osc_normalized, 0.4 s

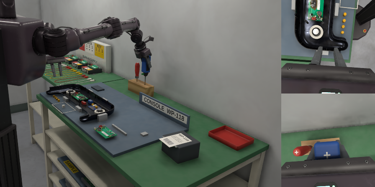R 720 -459 200, 35 -26 -90, -60 -80 0, 42. L 509 53 130, -20 -28 -94, -81 59 0, 30. Base. Camera -1026 -920 664, 90 26 -34, 29 -96 4

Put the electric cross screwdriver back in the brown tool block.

[0.003, -0.002, -0.195, 0.000, 0.000, 0.000, 0.42, 0.000, 0.000, 0.000, 0.000, 0.000, 0.000, 0.45, 0.000, 0.000, 0.000]
